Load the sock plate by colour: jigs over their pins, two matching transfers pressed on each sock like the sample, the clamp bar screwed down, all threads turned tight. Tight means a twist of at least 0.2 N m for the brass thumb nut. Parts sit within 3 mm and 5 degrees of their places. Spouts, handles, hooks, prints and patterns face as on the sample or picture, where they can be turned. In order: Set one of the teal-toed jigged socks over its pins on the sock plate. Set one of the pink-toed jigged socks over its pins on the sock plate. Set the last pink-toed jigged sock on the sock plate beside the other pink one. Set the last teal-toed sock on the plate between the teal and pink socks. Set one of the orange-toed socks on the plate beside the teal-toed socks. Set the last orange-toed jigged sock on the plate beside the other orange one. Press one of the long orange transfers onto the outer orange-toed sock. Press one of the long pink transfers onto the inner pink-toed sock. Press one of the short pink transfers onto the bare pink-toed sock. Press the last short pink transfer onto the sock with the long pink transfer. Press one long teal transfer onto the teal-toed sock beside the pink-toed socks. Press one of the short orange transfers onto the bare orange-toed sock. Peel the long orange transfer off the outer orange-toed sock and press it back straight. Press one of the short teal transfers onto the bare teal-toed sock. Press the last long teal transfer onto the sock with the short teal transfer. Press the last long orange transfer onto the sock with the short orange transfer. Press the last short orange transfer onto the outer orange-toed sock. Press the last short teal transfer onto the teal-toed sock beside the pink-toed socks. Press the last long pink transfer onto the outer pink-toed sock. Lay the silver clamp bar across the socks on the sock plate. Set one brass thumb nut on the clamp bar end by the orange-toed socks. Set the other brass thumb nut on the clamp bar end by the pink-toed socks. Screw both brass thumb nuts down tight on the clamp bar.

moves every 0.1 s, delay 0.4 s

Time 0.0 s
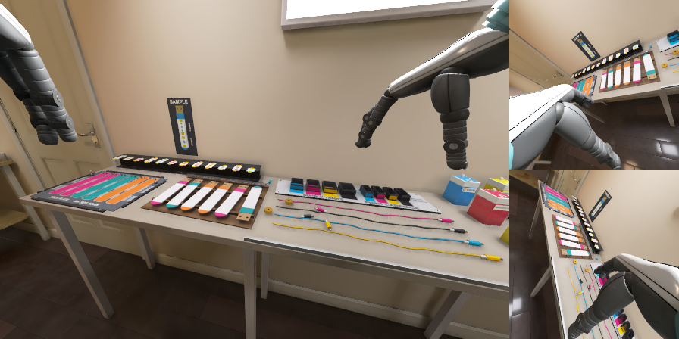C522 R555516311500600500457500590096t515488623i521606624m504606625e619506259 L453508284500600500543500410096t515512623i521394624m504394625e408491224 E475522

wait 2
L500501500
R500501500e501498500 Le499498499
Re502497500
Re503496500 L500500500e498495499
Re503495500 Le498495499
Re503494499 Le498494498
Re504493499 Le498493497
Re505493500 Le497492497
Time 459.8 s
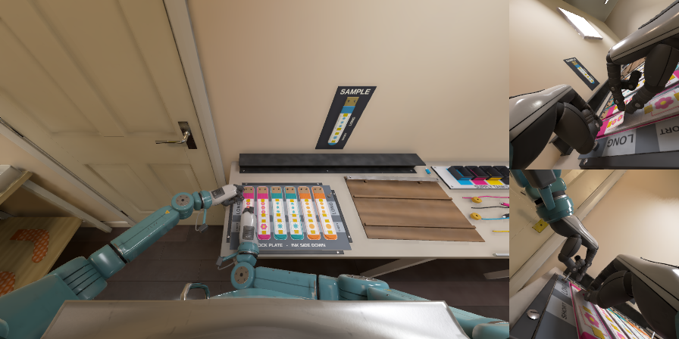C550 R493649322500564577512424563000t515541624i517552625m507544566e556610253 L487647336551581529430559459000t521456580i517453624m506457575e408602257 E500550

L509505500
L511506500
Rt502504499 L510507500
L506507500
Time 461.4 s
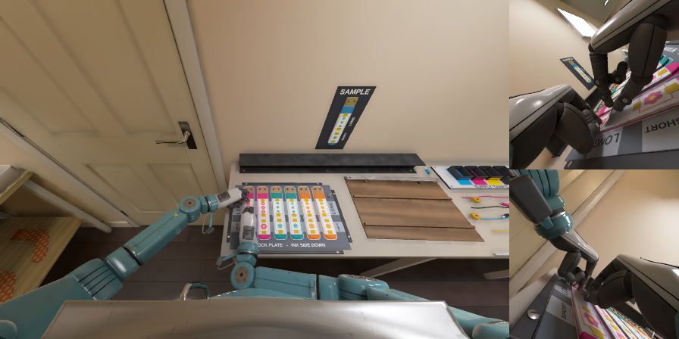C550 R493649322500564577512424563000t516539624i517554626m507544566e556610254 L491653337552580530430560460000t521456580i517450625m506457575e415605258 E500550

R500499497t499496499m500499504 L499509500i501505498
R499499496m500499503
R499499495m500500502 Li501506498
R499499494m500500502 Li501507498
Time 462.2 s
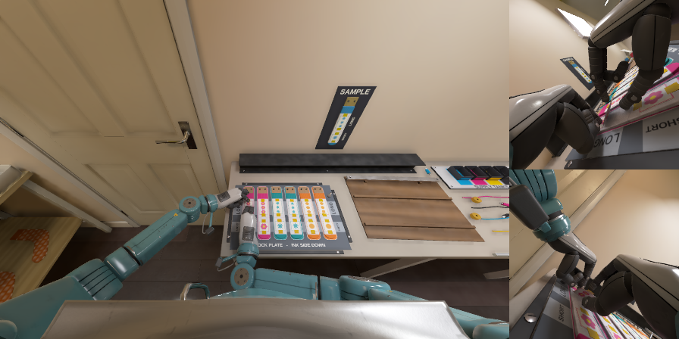C550 R493647321500564577512424563006t515530624i516561626m507542572e557611253 L491653337552580530431560460000t521456580i517449626m506457575e415605258 E500550

R500500491t500501500
R500500493 Li500507497
R500500496
hold
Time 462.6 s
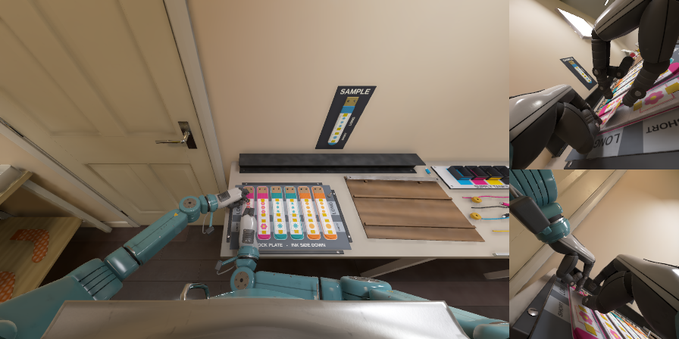C550 R493647318500564577512424563005t515532625i516561626m507543574e558611253 L492652337552580530431560460000t521456580i518451625m506457575e415605257 E500550

hold
hold
hold
hold
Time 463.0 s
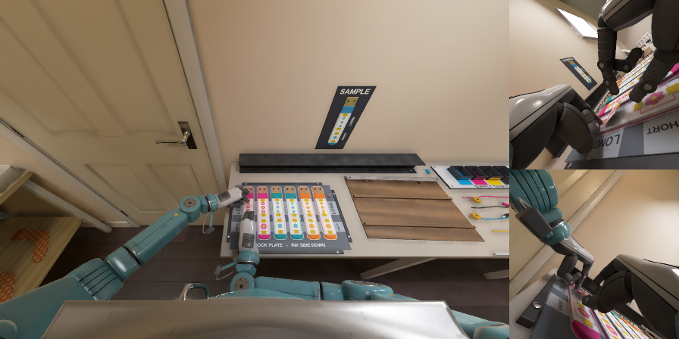C550 R493647315500564577512424563004t515533625i516561626m507543574e558611251 L492652337552580530431560460000t521456580i517452624m506457575e415605258 E500550

R499500502
Li501505498
hold
hold
R501493501 L498507499
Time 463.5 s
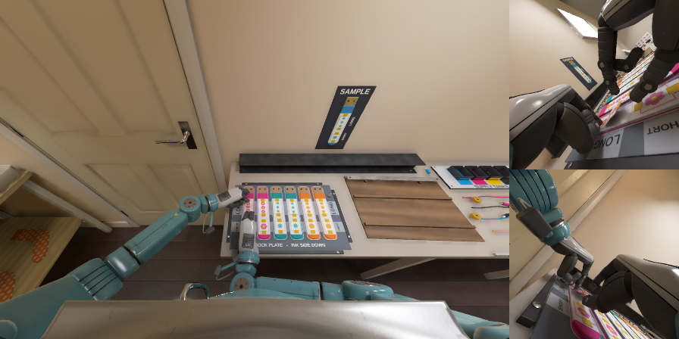C550 R493647315500564577512424563004t515533625i516561626m507543574e558611251 L492652337552580530431560460000t521456580i517453624m506457575e415605258 E500550

R503486502 L499504499
R509482503 L500500500
R514482504 L501497501i500504498
R518484505 L501497502i500504498
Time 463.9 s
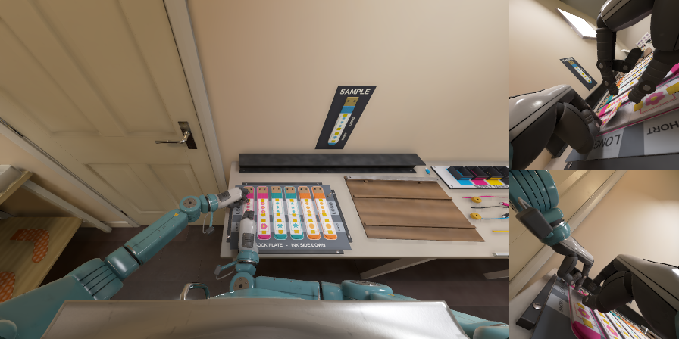C550 R493646316500564577512424563004t515533625i516561626m507543574e559611251 L492652337552580530431560460000t521456580i517453624m506457575e415605258 E500550

R520487506e522496506 L500500503i500501499
R520488506 L499504503i499498501
R520489506 L499506501i499495502
R519489506500500500500 L499505500
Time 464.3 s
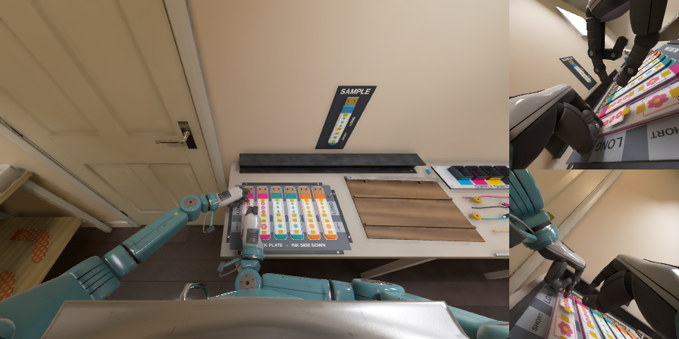C550 R498639317500564577512424564004t515533625i516561626m507543574e564611251 L492651337551581529430559460000t521456580i518456623m506457575e414604258 E500550

R518490506 L499502500i499497501
R513494505 L501498497
R507497503 L502495491
L502496484i500499500
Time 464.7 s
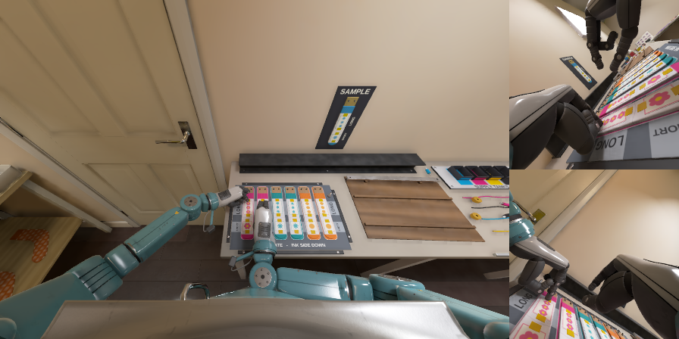C550 R506634319500564577512424564004t515533625i516561626m507543574e573609254 L492652338551581530430559460000t521456580i517454624m506457575e415604259 E500550

L500500480
R500500499 L499505485
L498507492
L500504497i500498501
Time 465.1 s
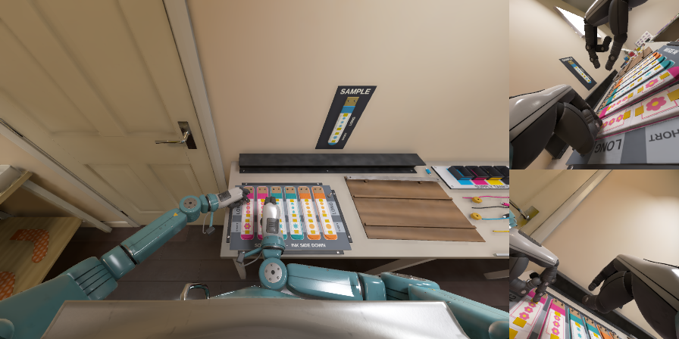C550 R511631321500564577512424564004t515533625i516561626m507543574e579608254 L492650334551581530430559460000t521456580i517452625m506457575e412603257 E500550

L501500497i500499500
L501496491i500498501
L501494485i500499500
L500498482
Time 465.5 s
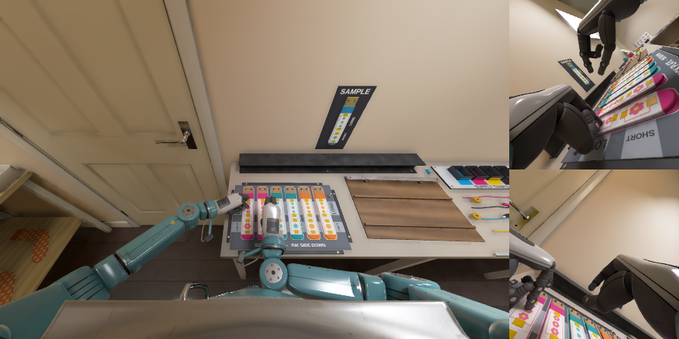C550 R511631321500564577512424564004t515533625i516561626m507543574e579608254 L492652330551581530430559460000t521456580i517453624m506457575e411604253 E500550

L500503483
L499507489i499498501
L498508495i499498501
L499504499
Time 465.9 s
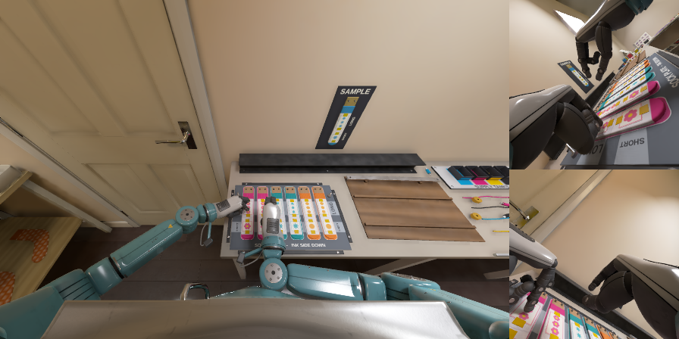C550 R511631321500564577512424564004t515533625i516561626m507543574e579608254 L492650325551581529430559460000t521456580i518453624m506457575e408603252 E500550

L500500500
L501494502
L500488504499498501500e489491510
L498486506498497502500
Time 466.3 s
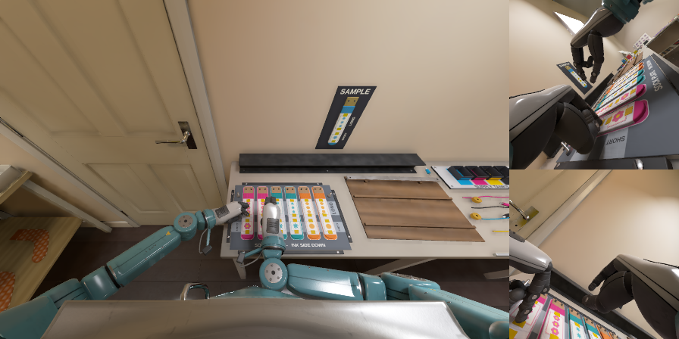C550 R511631321500564577512424563004t515533625i516561626m507543574e579608254 L492652322551581530430559460000t521456580i517451625m506457575e407604248 E500550

L494489507498496503500e482481521
L493492508498495503500e485483518
L496490508498496502500e495495505
L495488509497495503500e507510488
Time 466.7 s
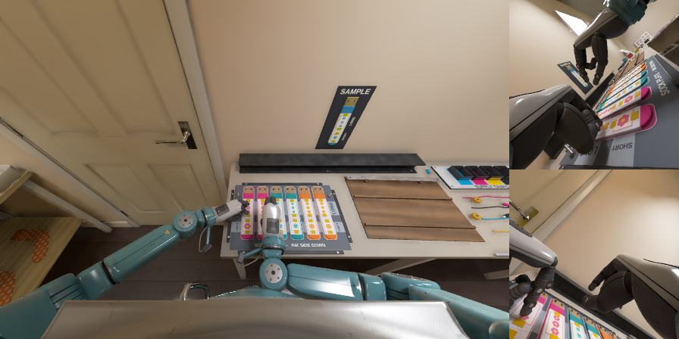C550 R511631321500564577512424564004t515533625i516561626m507543574e579608254 L492649322550582530430558458000t521456580i517453624m506457575e405602250 E500550

L490485516495491506500e520522475
L482482524493486508500e531525475
L479481527492484509500e536523484
L480483525493485509500e536517494
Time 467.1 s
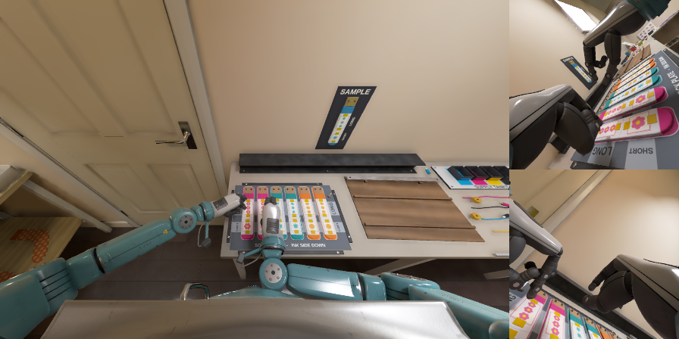C550 R511632321500564577512424564004t515533625i516561626m507543574e579608253 L489645326545584530431554452000t521456580i517453624m506457575e399597256 E500550

L485488518495489507500e528511499
L491493510497494505500e518506501
L497497504499497502500
hold
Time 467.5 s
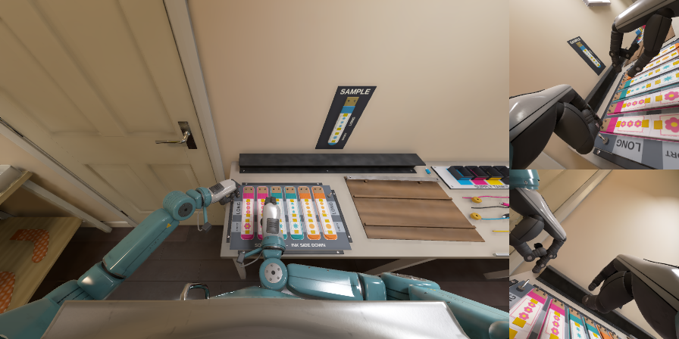C550 R511631321500564577512424564004t515533625i516561626m507543574e579608254 L482637335530591528436541435000t521456580i517453624m506457575e410605248 E500550

L500500500500500500500
hold
hold
hold
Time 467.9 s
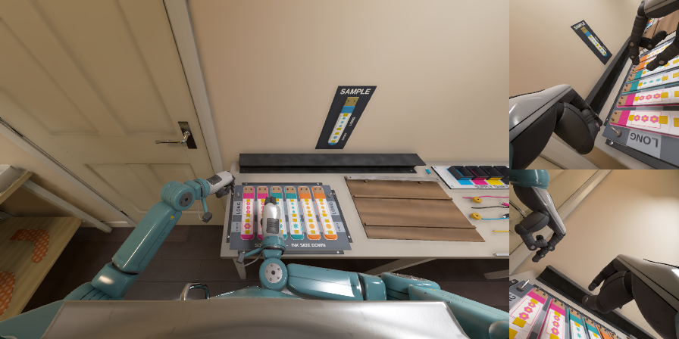C550 R511631321500564577512424564004t515533625i516561626m507543574e579608254 L478635339522594526440535428000t521456580i517453624m506457575e418609247 E500550

hold
hold
R500500499
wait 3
Lt499500503i499496501
Lt498503519i498484504
Lt496521539i496462504
Lt495544540i496453500
Lt496552524i500458496
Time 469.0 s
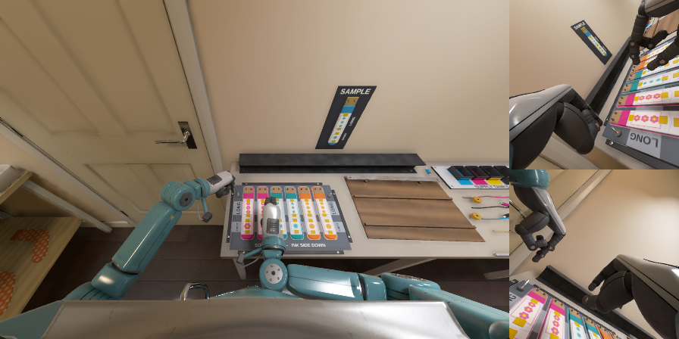C550 R511631320500564577512424564004t515533625i516561626m507543574e579608253 L478635339522594526440535428000t521456581i517452624m506457575e418609248 E500550

Lt498539506i501476495
Lt500518499i502487497
Lt500506499i501495499
Lt500503500
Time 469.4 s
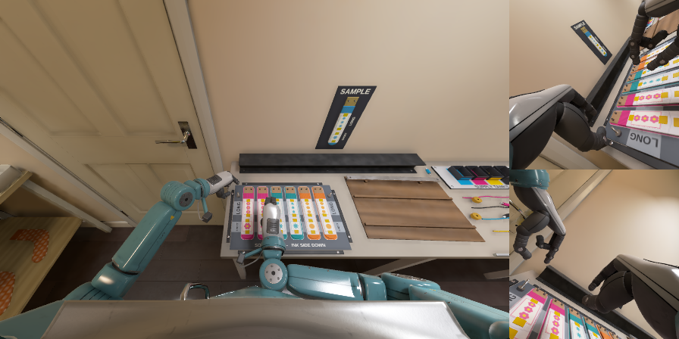C550 R511631320500564577512424564004t515533625i516561626m507543574e579608253 L478635339522594526440535428046t516492625i514407627m506456575e418609248 E500550

hold
Rt500498500i500503500m499500501
Rt500488502i500515503m499501514
Rt500472502i502530502m498512534
Rt500463499i505536499m498542547
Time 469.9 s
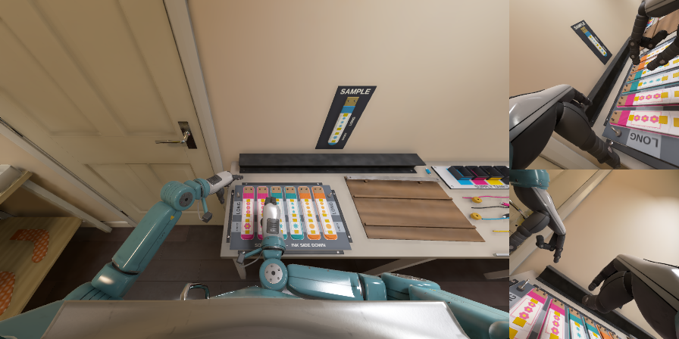C550 R511631320500564577512424564004t515533625i516561626m507543574e579608253 L478635339522594526440535428072t516512623i515394624m506456575e418609248 E500550

Rt500466496i505531496m500555536
Rt500479496i506518496m502550517
Rm502526502
Rm501512499
hold
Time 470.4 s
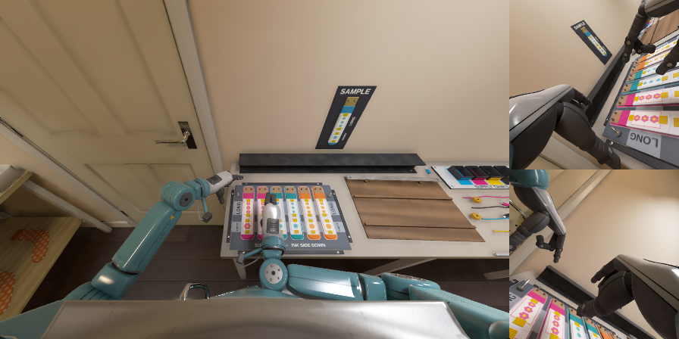C550 R511631320500564577512424564047t515509627i518588628m505555608e579608253 L478635339522594526440535428072t516512623i515394624m506456575e418609248 E500550

Rm500503500
hold
hold
hold
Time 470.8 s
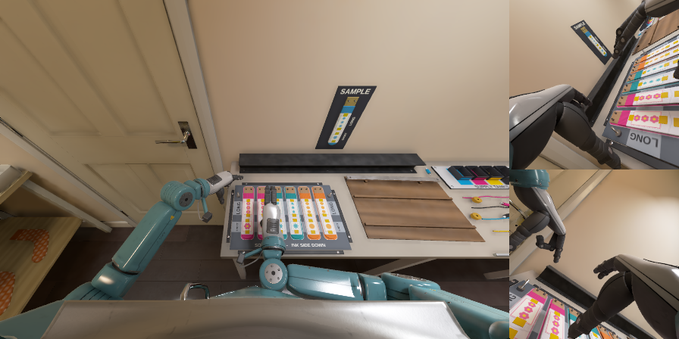C550 R511631320500564577512424564096t515488623i523606624m506603625e579608253 L478635339522594526440535428072t516512623i515394624m506456575e418609248 E500550

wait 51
Re501496510
Re502491523
Re501487532
Re499485534
Re496483533
Re494482532
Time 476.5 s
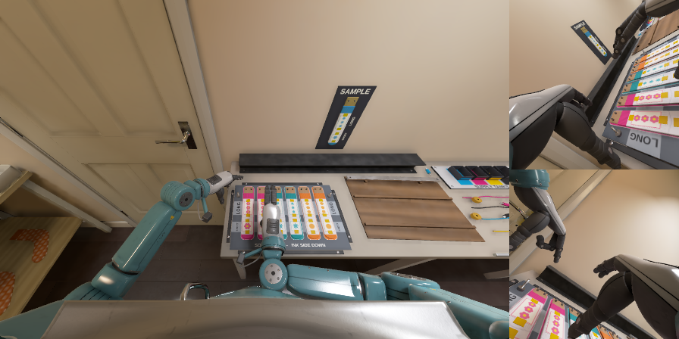C550 R511631320500564577512424563096t515488623i523606624m506606625e579606258 L478635339522594526440535428072t516512623i515394624m506456575e418609248 E500550

Re491482531
R501500501499500500500t500507501i500493501m500497500e492482529 Lt500497501i500503501
R507500505498497499500t500513501i500487501m500491500e504483520 Lt500492502i500508502
R515500511496494499500t500516501i500484501m500487500e521482512 Lt500489501i500511501
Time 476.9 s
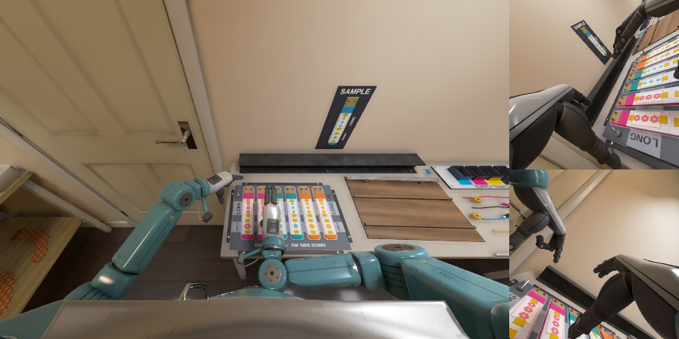C550 R511631320500564577512424563096t515488623i523606624m506606625e579601268 L478635339522594526440535428072t516512623i515394624m506456575e418609247 E500550

R527501518493490498500t500513500i500487500m500487500e540474509 Lt500488501i500512501
R535501524491486497500t500513500i500487500m500488500e552464508 Lt499490500i499511500
R540501529490484497500t500514500i500487500m500488500e556456505 Lt499490500i499512500
R541501530489483497500t500514500i500487500m500488500 Lt500490500i500511500
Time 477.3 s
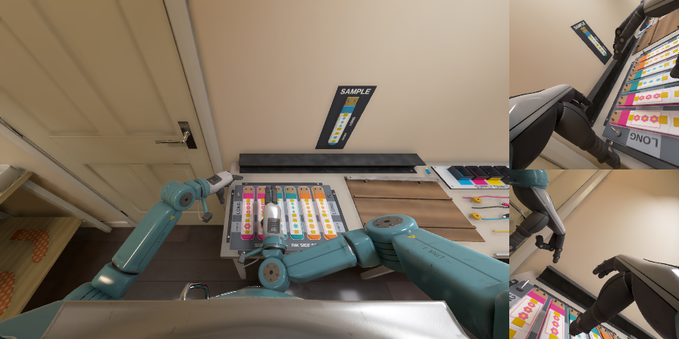C550 R513631322498565576510425565086t515497624i523596625m506601625e580592281 L478635339522594526440535428064t516508624i515400625m506456575e418609247 E500550

R541500529489483497500t500512500i500488500m500488500 Lt500490500i500511500
R540500528489483497500t500509500i500495500m500488500 Lt500491500i500512500
R540501529489483497500t500502500i500496500m500489500 Lt500491500i500511500
R540501529489483497500t500502500i500497500m500495500 Lt500491500i500506500
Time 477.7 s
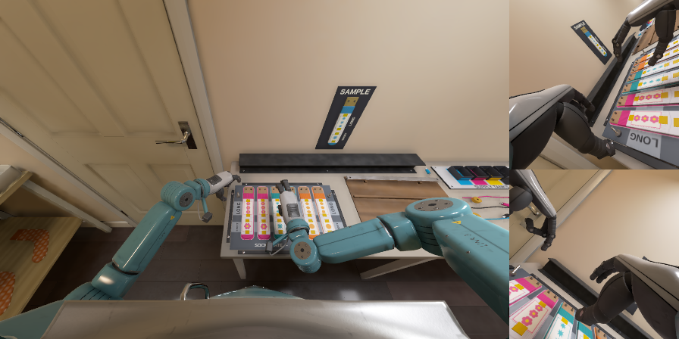C550 R527632332487575565493434574054t515513624i523579625m506585625e602575283 L478635339522594526440535428044t515494625i515415626m506456575e418609247 E500550

R539501529489483498500t500499500i501500500m501500500 Lt500491500i500504500
R537501528490484498500t500505499i500498499m500499499 Lt500499499i500506499m500500499
R530502519492490497500t500501500i500499500m500498500 Lt500499500i500502500
R521503510494496497500t500502500i500499500m500499500 Lt500498499i500502499
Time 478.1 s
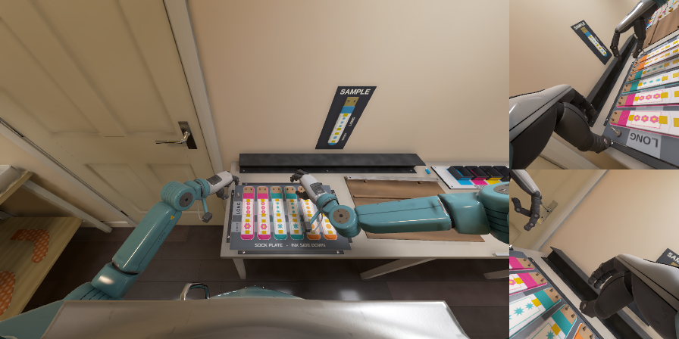C550 R544633344476584548471446579033t515522624i523571625m506571625e616559279 L478635339522594526440535428026t515483625i515428626m506457575e418609248 E500550

R513501506496498499500t500503499i500498500m500498500 Lt500493499i500504499m500500498
R512501506496499499500t500501500i500501500m500500501 Lt500499500i500499500m500500501
R512501506497499499500t500504500i500499500m500498500 Lt500497500i500502500m500499500
R512501507497499499500t500500501i500501500m500499500e501522486 Lt500501501i500497501m500500502
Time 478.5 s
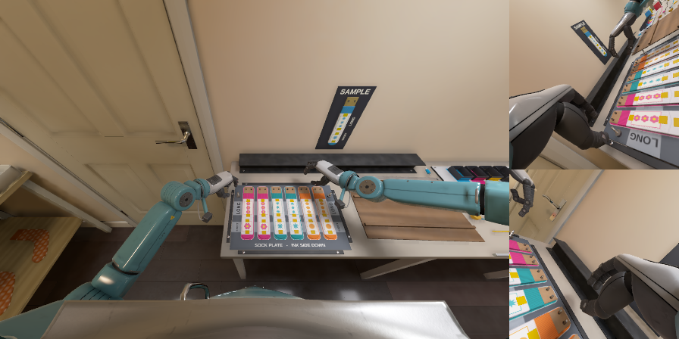C550 R557634353472590534455457578029t515525624i524569625m506570625e619557275 L478635339522594526440535428019t515479624i515432625m506457574e418609247 E500550

R519503505495503498500t500498501m500500499e502509492 Lm500500501
R525502505495507497500t500497500m500501500e503490502
R527501506495509497500t500498500
R532503506493512497500 L500500500
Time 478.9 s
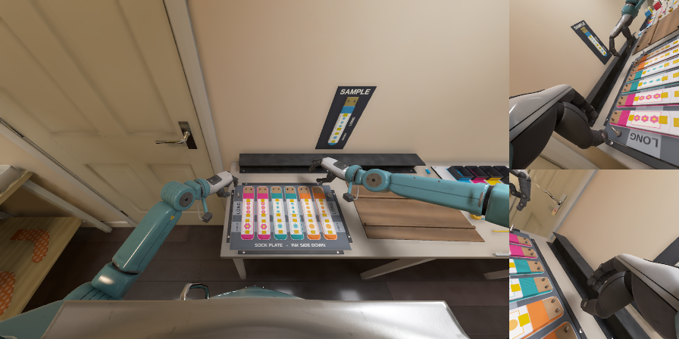C550 R562634355473592528453462580027t515526624i524569625m506569625e620560272 L478635339522594526440535428016t515475624i515433625m506457574e418609247 E500550

R539504507491515495500
R544505507491517494500
R544504508491517495500
R545504508491517495500
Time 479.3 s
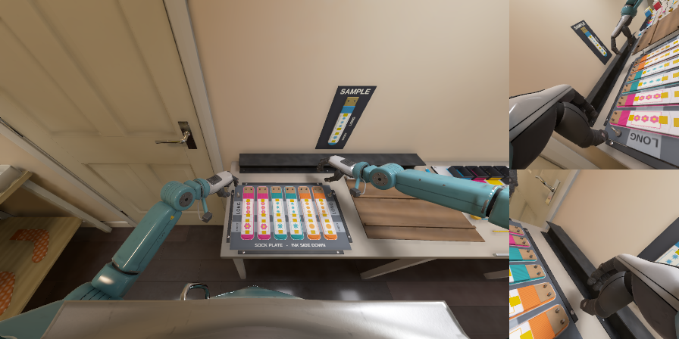C550 R572635357478595523458470585029t515525624i524569625m506569625e621560271 L478635339522594526440535428017t515476625i515431626m506457574e418609247 E500550

R544504508490516494500
R540505507491515495500
R535504506493513495500
R525503504495510496500
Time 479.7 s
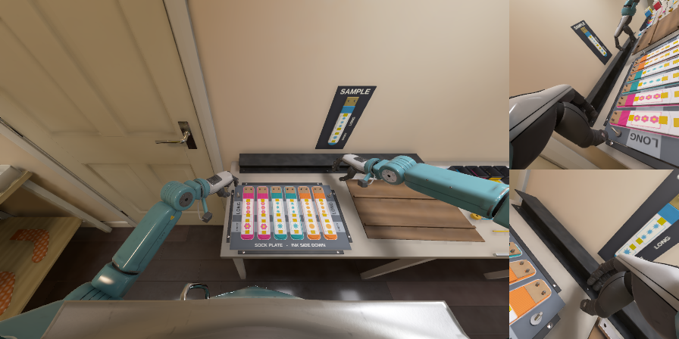C550 R589637360489598514477484596029t515525624i524569625m506569625e622561269 L478635339522594526440535428017t515476625i515431626m506457574e418609248 E500550

R512501503497505498500
R504500501
hold
R500500500
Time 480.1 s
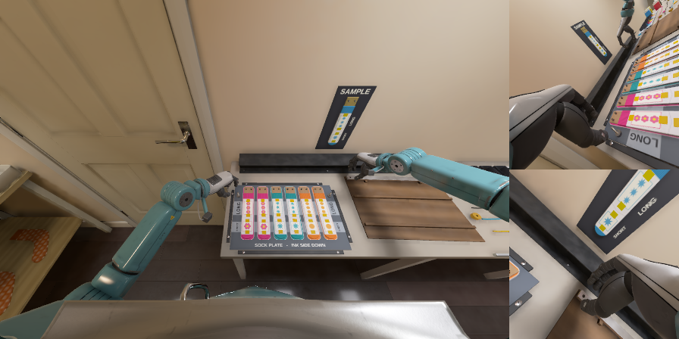C550 R607639362498600502498498600029t515525624i524569625m506569625e620561272 L478635339522594526440535428017t515476625i515431626m506457574e418609247 E500550

hold
hold
R500500500
L502501499
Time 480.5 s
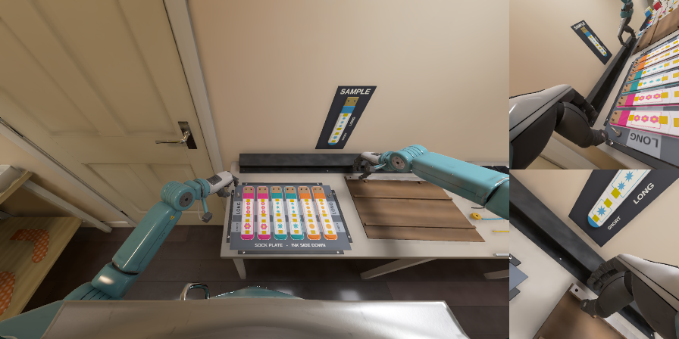C550 R610639363500600500503500600029t515525624i524569625m506569625e619561273 L478635339522594526440535428017t515476625i515431626m506457574e418609247 E500550

L507502497500502498500
L513504494500504495500
L519505492500505492500
L525502492501506490500e501500500
L531493496504506487500e502500504
L535480503507505483500e505499508
L538468510510504481500e509499512
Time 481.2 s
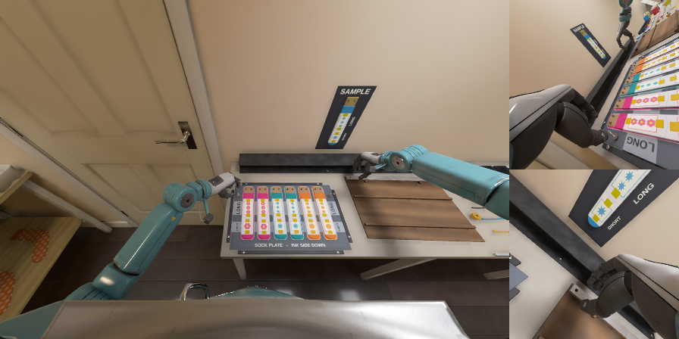C550 R610639363500600500503500600029t515525624i524569625m506569625e619561273 L481636338526593526439536430017t515476625i515431626m506457574e419609247 E500550

L538458515513502479500e511498516
L535454519513498478500e512498518
L529453522512494477500
L523454525509491478500
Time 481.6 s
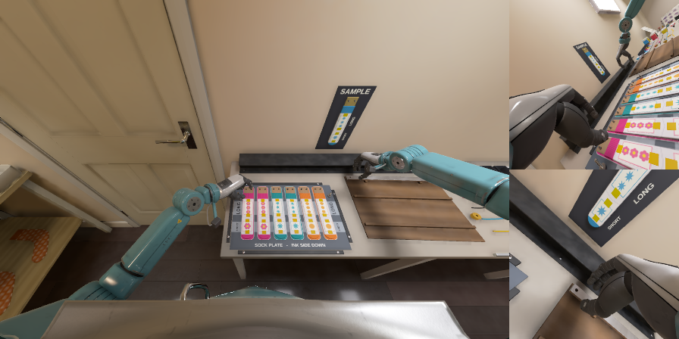C550 R610639363500600500503500600029t515525624i524569625m506569625e619561273 L496631337548583529443554438017t515476625i515431626m506457574e421609250 E500550

L517459528506488481500e515495521
L512467530503484483500e513492523
L507478532498481487500e514491523
L503491532493480491500e516491521
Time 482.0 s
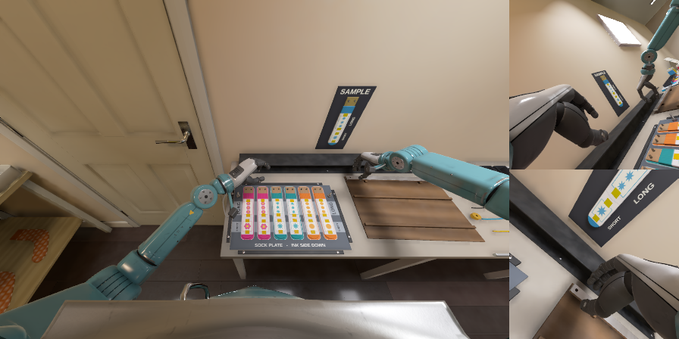C550 R610639362500600500503500600029t515525624i524569625m506569625e619561273 L511611346569557545467579449017t515476625i515431626m506457574e427608258 E500550

L502504530488480496500e516491521
L501514526485481501500e516490520
L501525519482483506500e515488519
L502532512479485509500e515487518
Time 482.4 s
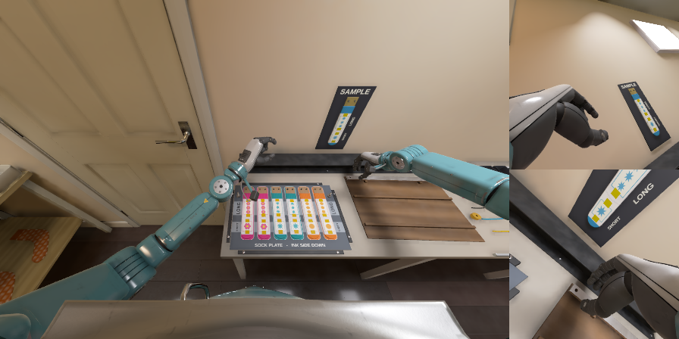C550 R610639363500600500503500600029t515525624i524569625m506569625e619561273 L516598360567542562498584446017t515476625i515431626m506457574e433604267 E500550

L502535504477488512500e514487518
L503535497476491515500e513487517
L503532491477495516500e513487516
L503527487478497517500e513486515
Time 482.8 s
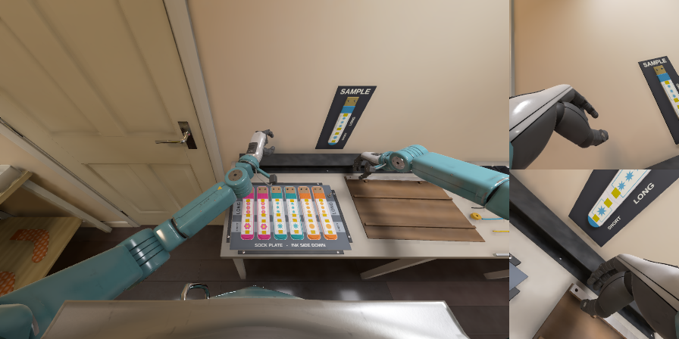C550 R610639363500600500503500600029t515525624i524569625m506569625e619561273 L515604369551555567511572432017t515476625i515431626m506457574e438601273 E500550

L503523484480499516500e512487514
L501519483482501515500e510488512
L500515483484502513500e508489509
L499511484486502511500e507490508
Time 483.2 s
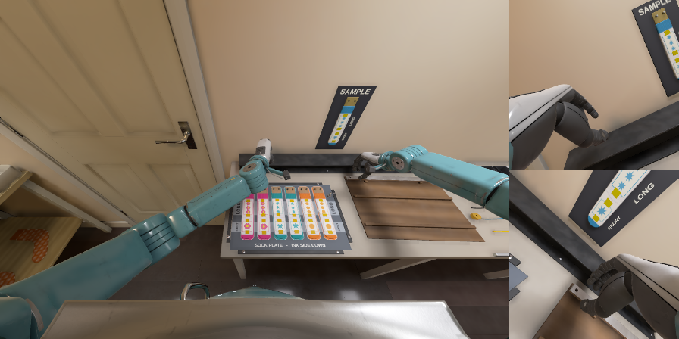C550 R610639362500600500503500600029t515525624i524569625m506569625e619561273 L516619368529582549510549413017t515476625i515431626m506457574e444595280 E500550

L499508487489502508500e506493506
L500505491493502506500e504496504
L500503495496501503500e502497502
hold
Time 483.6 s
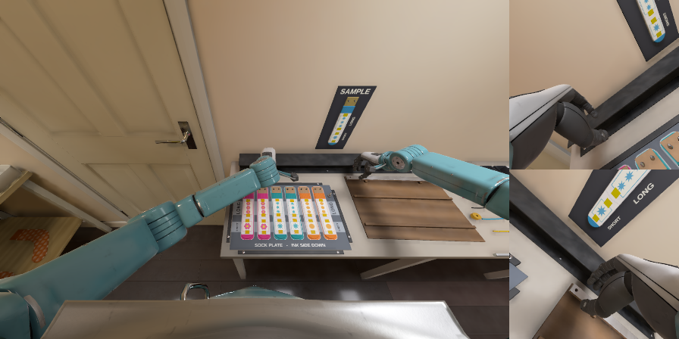C550 R610639363500600500503500600029t515525624i524569625m506569625e619561273 L515628360509596526501526403017t515476625i515431626m506457574e448590285 E500550

hold
hold
L500507507e502496504
L500514513e504491508
